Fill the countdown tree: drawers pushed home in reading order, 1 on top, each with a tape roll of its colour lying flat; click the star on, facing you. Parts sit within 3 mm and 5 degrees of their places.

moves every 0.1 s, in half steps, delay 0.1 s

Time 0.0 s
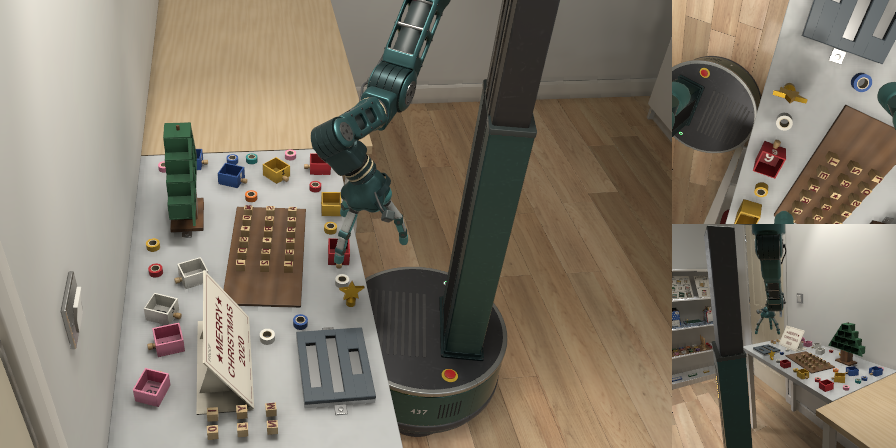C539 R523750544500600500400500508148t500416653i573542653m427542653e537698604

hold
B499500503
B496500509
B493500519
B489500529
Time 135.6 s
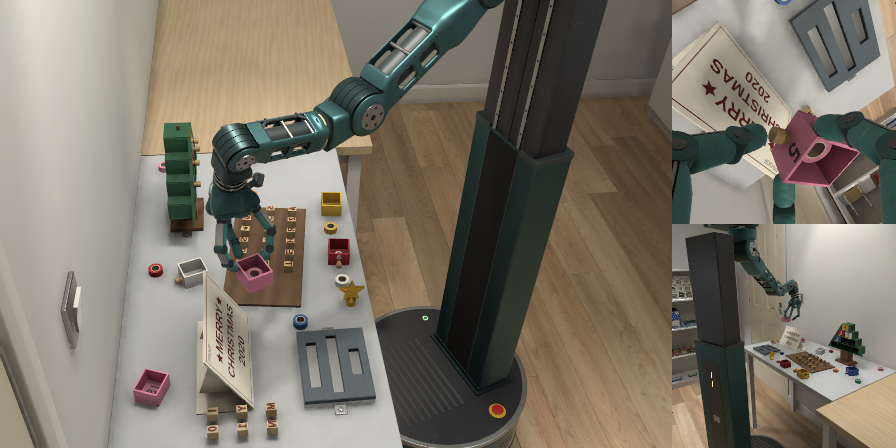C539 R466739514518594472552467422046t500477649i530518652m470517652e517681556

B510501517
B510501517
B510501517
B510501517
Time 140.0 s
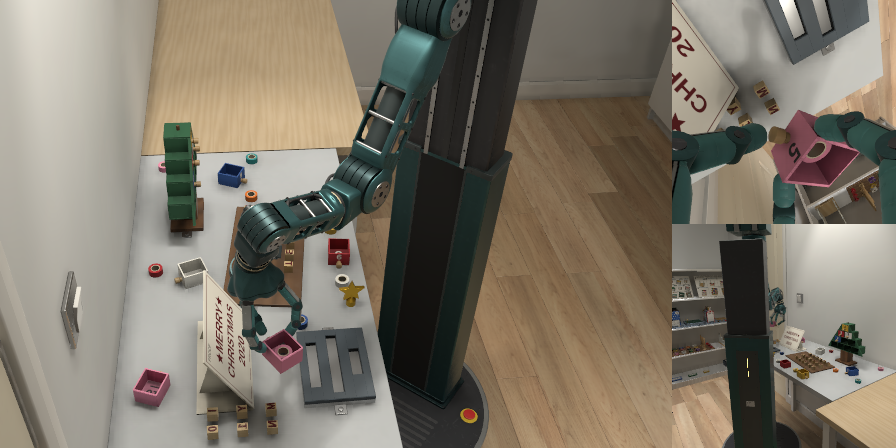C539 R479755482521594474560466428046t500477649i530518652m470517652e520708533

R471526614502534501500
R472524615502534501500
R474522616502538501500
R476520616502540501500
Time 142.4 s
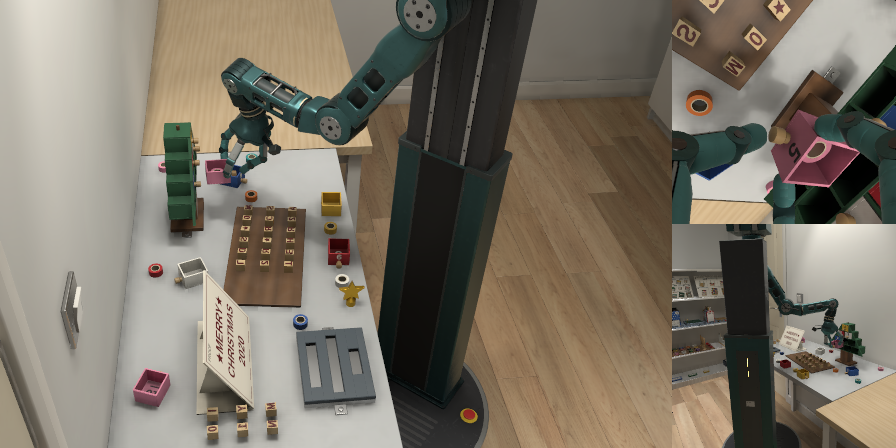C539 R448764620461592492410460482046t500477649i530518652m470517652e510707586

R483498494
hold
hold
hold
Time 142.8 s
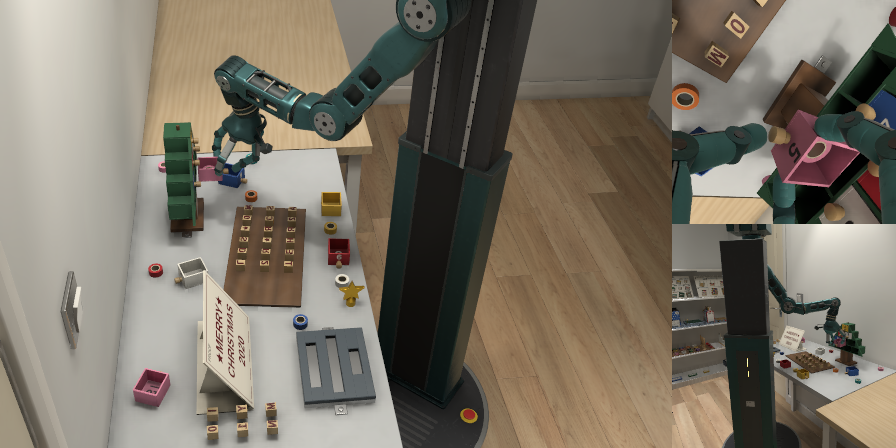C539 R444763619461592492410460483046t500477649i530518652m470517652e508705587

R500500500
hold
hold
hold
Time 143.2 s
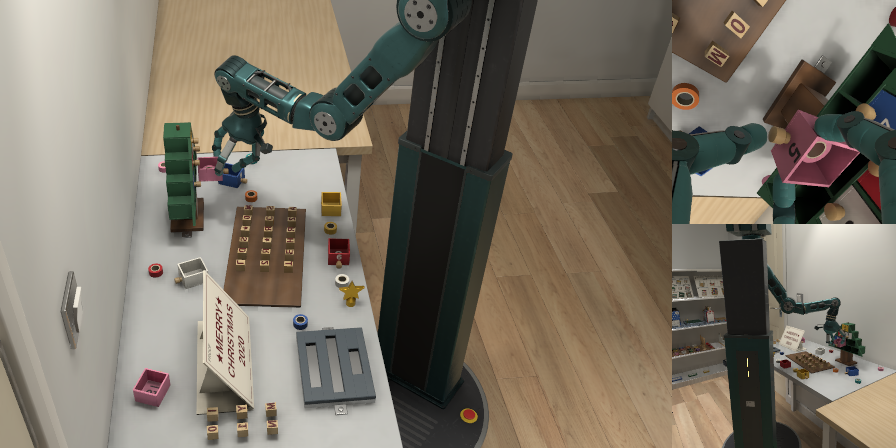C539 R444763619461592492410460483046t500477649i530518652m470517652e508705587

R503498503499498506500
R503498508497494512500
R499502508495492515500
R495506506498492514500
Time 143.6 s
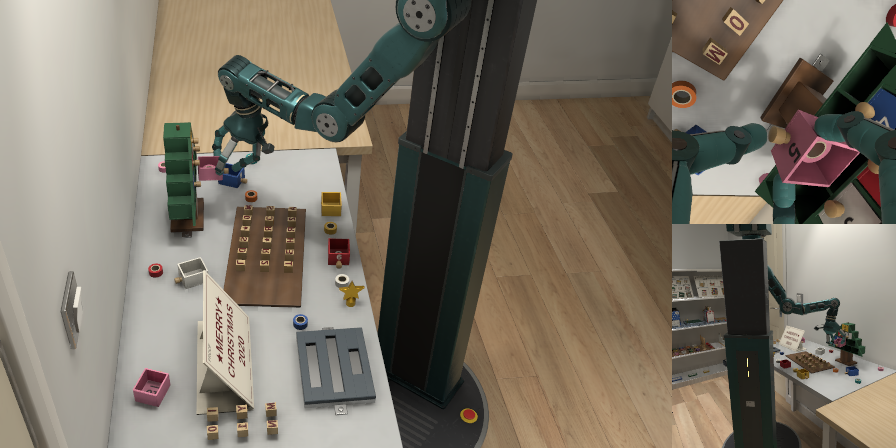C539 R444763620457590491412456481046t500477649i530518652m470517652e509706587

R492506503499494508500
R491504500
R492504503
R495506502
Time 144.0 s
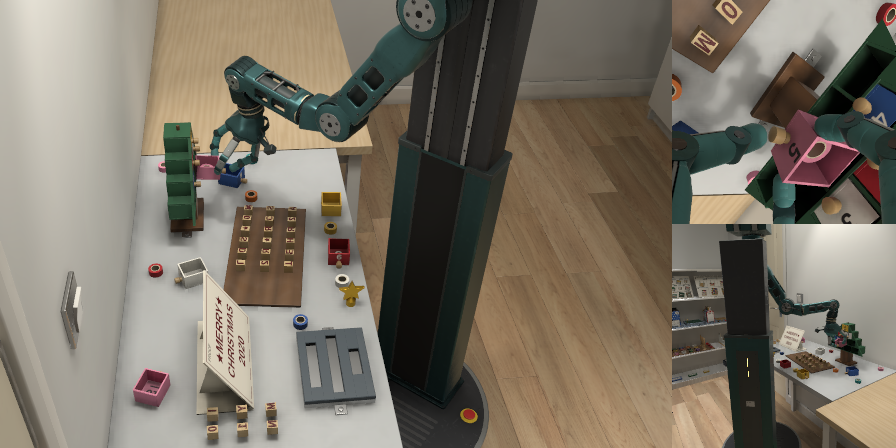C539 R442764621452587487416450479046t500477649i530518652m470517652e510706588

R492498499502506495500
R486490492504512486500
R482486487504514482500
R477488487502512481500
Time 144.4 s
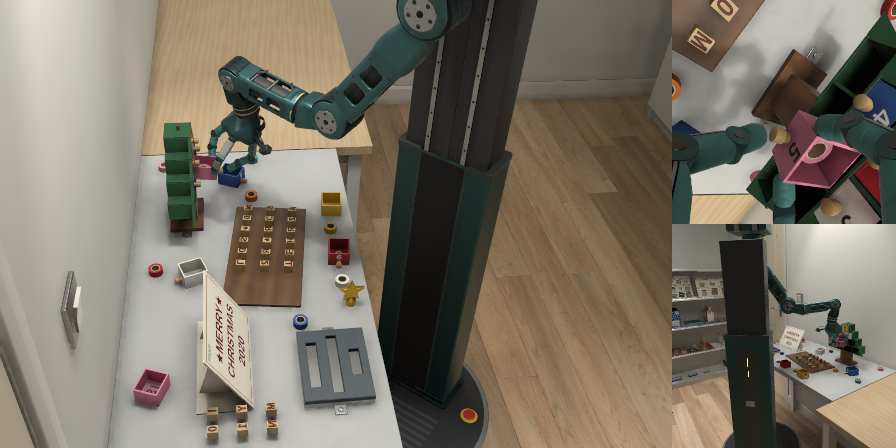C539 R441764620455589490413454482046t500477649i530518652m470517652e507704588

R476490489502508486500
R479492493501504492500
R488496497
R496498498500502500500
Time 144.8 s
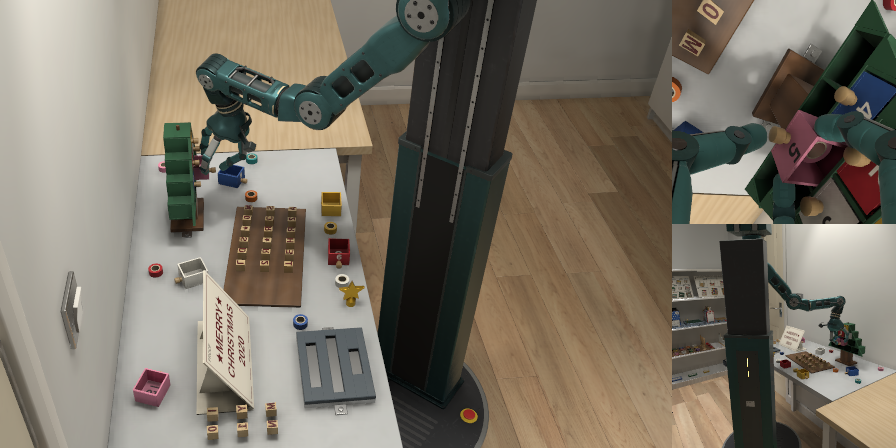C539 R436762618464593495408464487046t500477649i530518652m470517652e499699589

hold
hold
hold
Rt500499500
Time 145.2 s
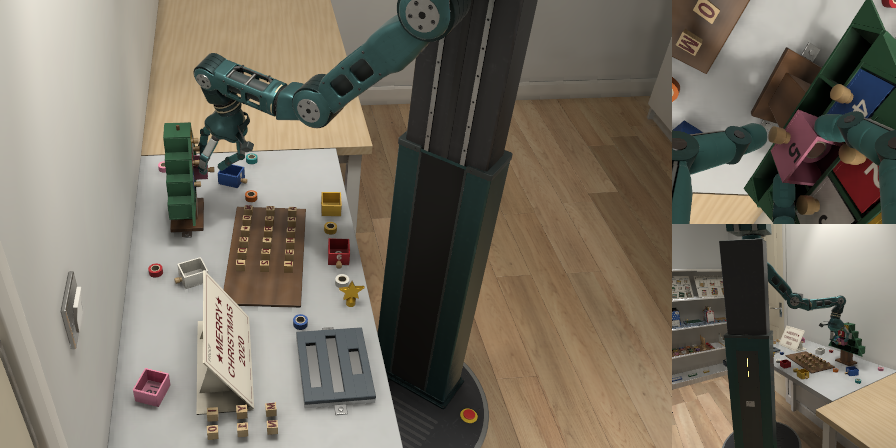C539 R436762618464593495408464488046t500477649i530518652m470517652e499699589

Rt500495501i490495497m509495497
Rt500487502i500500499m500500499
Rt500483503i506503501m494504501
Rt500487502i506504500m493504501
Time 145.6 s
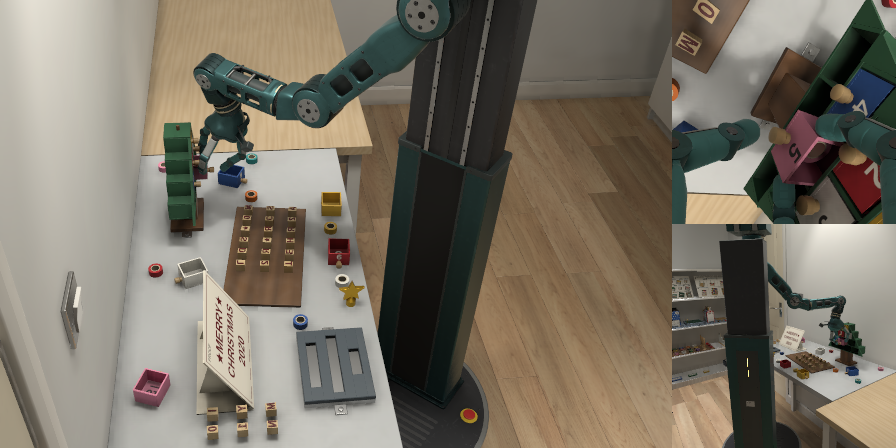C539 R436762618464593495408464488054t500467651i532518652m469518652e499699589

Rt500493501i506503501m494504501
Ri503502500m497502500
Ri501500500m499500500
R502500501500498500500
R514504504502494501500
